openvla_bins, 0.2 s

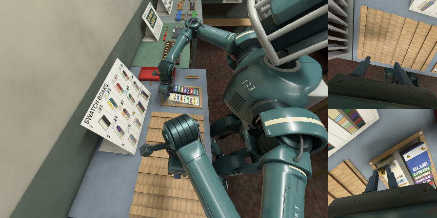R 18 -76 894, 4 61 79, 44 -72 53, 23. L 46 174 474, 6 61 79, 13 -79 60, 66. Base. Camera 1515, -5 -61 -79

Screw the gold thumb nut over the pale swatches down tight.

128 128 128 124 72 55 53 128 128 128 128 128 128 153 128 128 128
